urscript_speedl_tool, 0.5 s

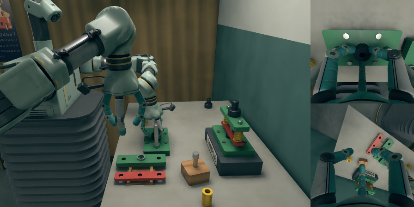R -89 274 531, 0 100 0, 0 0 100, 50, tips 0 -33 147, 29 17 147, -29 17 147. L -10 513 889, 14 99 -1, 51 -8 -86, 36, tips 0 26 146, 22 -13 146, -23 -13 146. Base. Camera 563, -1 38 92, 100 3 0

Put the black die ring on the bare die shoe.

speedl(in_tool([0.000, 0.000, 0.000, 0.00, 0.00, 0.00]), a=5) # right
rq_move(164) # right
set_thumb([0.000, 0.000, 0.000]) # right
set_index([0.000, 0.000, 0.000]) # right
set_middle([0.000, 0.000, 0.000]) # right
speedl(in_tool([0.001, 0.001, 0.010, 0.10, -0.19, 0.00]), a=5) # left
rq_move(216) # left
set_thumb([0.000, 0.000, 0.000]) # left
set_index([0.000, 0.000, 0.000]) # left
set_middle([0.000, 0.000, 0.000]) # left
set_base([0.000, 0.000, 0.000])
